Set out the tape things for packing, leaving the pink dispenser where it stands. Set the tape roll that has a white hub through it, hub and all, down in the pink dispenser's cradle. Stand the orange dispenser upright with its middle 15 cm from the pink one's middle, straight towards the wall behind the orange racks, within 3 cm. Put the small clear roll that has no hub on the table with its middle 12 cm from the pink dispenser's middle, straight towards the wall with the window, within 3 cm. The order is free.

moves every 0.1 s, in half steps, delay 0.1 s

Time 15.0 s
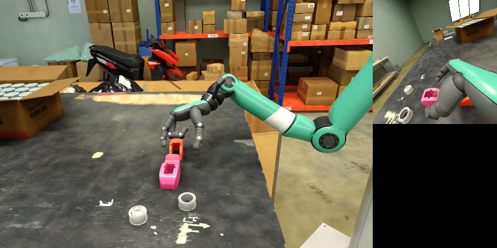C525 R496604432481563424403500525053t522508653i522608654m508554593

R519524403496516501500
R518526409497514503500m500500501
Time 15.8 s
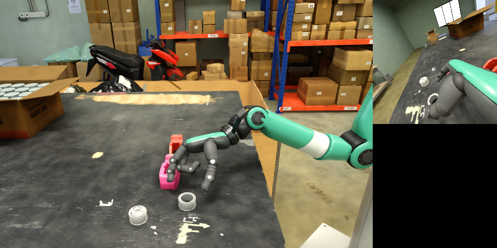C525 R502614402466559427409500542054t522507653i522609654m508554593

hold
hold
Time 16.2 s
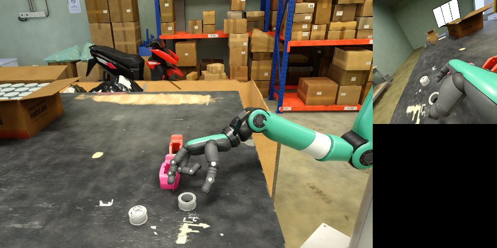C525 R501615402466559427409500542053t522508653i522608654m508554593

R494536486t500513500i500487500
R497538491t500512500i500488500
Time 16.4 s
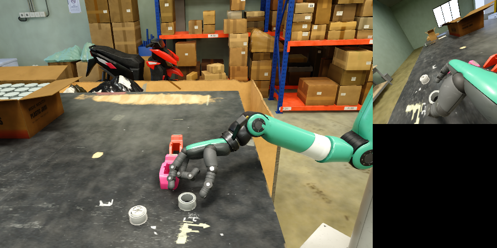C525 R501619400467559427409500541041t522515653i522600654m508554593

R497534495t499510500i500488500
R500528500t500509500i500495500
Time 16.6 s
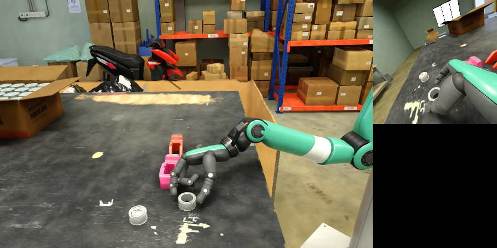C525 R500623399467559427409500541031t522522653i522593654m508554593

R502516501t500507500i500496500
Rt500498500i500499500
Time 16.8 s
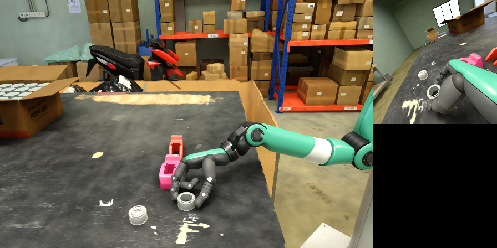C525 R501625399466559427409500541027t522525653i522592655m508554593

Rt500500499i501494499m500500498
Rt500501499i501493499m500499496
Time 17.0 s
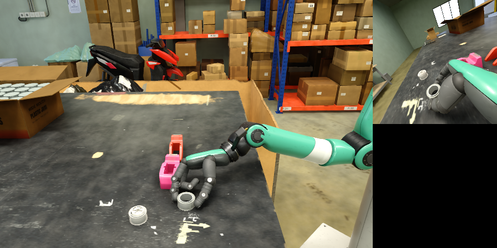C525 R501625399466559427409500541028t522524653i522590654m508554593

Rt500505499i501493499
Ri500495500m500500496
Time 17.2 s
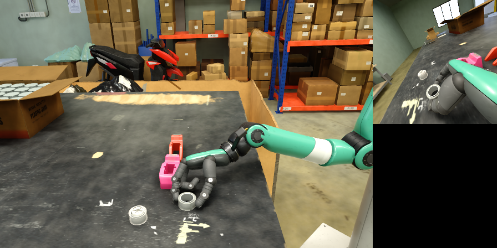C525 R501625399466559427409500541027t522523653i523589654m508554590

Rt500506500m500500496
Rm500500496
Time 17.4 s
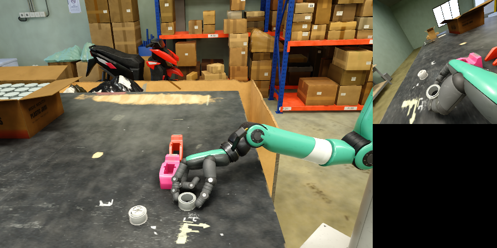C525 R501625399466559427409500541027t521524653i522589655m508554587

Rm500500496
hold
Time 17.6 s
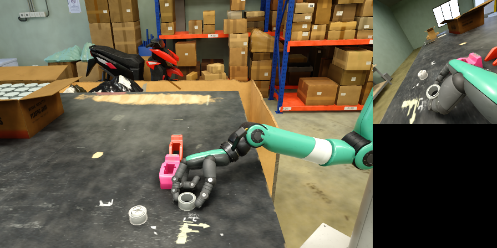C525 R501625399466559427409500541027t521524653i522589655m508554585

Rm500500497
hold
R498498499m500501498
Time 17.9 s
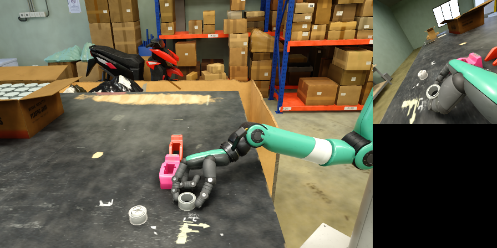C525 R501625399466559427409500541027t521524653i522589655m509554582

R497478501
R494456505
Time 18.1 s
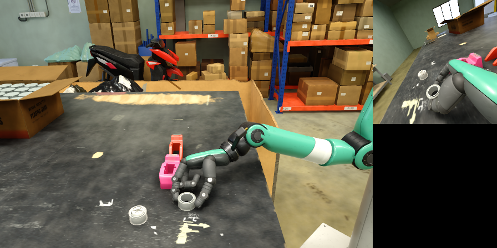C525 R500623399466559427409500541027t521524653i522589655m508555581

R475444521
R451446537
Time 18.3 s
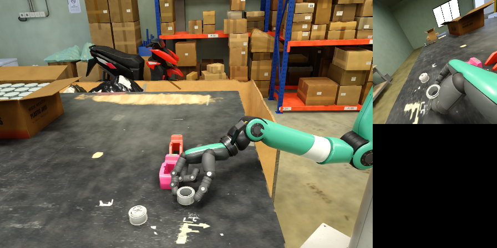C525 R498617401466559427409500542027t521524653i522589655m508555581

R431464552
R420486563
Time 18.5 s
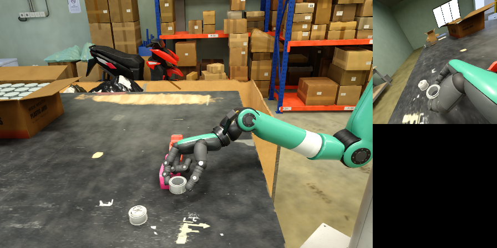C525 R491612407467559427409500541027t521524653i522589655m508555581

R416498568
R417500566
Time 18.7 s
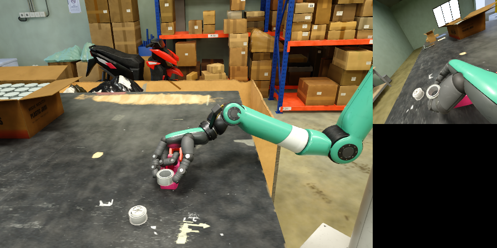C525 R481612414467559426409500541027t521524653i522589655m508555581

R417500566
R419502567
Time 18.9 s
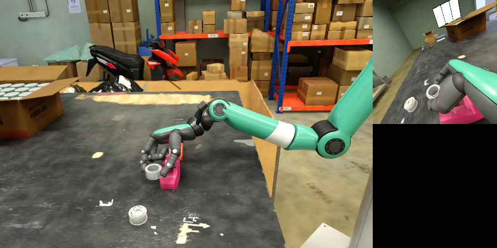C525 R472612422467559426409500541027t521524653i522589655m508555581

R427514559
R439528548
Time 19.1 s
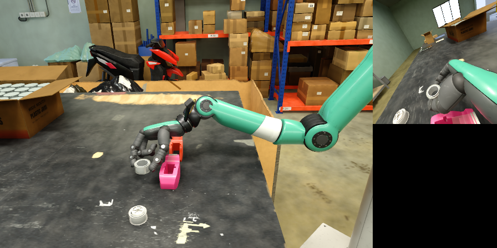C525 R464613428467559426409500540027t521524653i522589655m508555581

R461542530
R481548515
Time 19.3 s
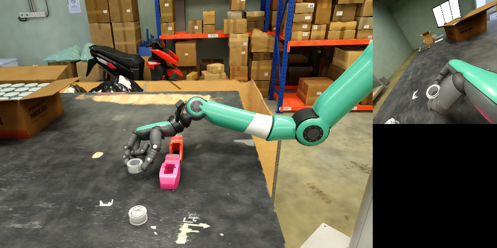C525 R459618432467559426409500541027t521524653i522589655m508555581

R494544505
R499532502
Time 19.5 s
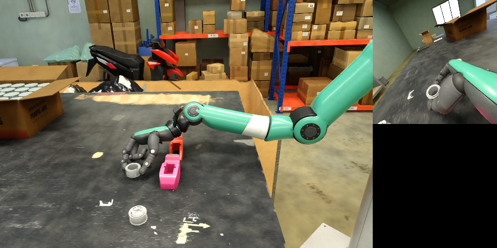C525 R458623433467559426409500541027t521524653i522589655m508555581

R500516500
hold
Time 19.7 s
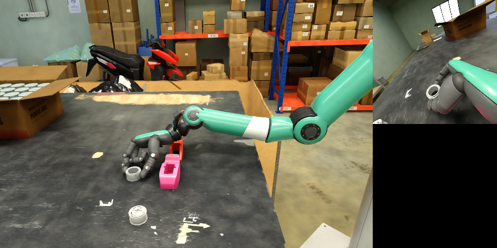C525 R458625433467559427409500541027t521524653i522589655m508555581

hold
Rt500504499
Rt500501500i500499500
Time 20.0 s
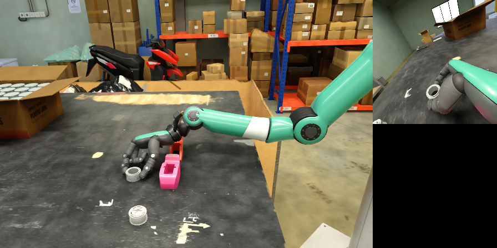C525 R458625433466559427409500541029t521523653i522590655m508555581

Rt500499500i500501500
Rt500499500i500501500
Rt500498500i500502500
Rt500497500i500503500
Rt500495500i499507500m500500502
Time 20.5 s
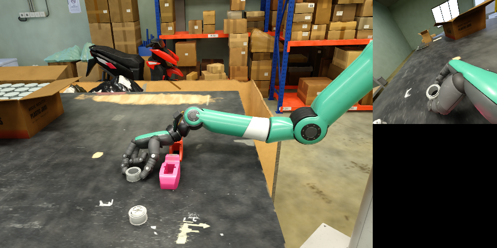C525 R458625433466559427409500541031t521521653i522592655m508555581

Rt500490500i499511500m500499506
Rt500486500i499514500m500500507
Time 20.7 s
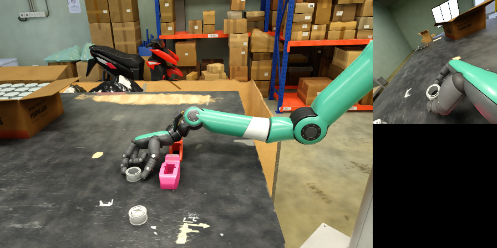C525 R458625433466559427409500541038t521517653i521598655m508554584

Rt500490500i500511500m500500507
Rm500500505
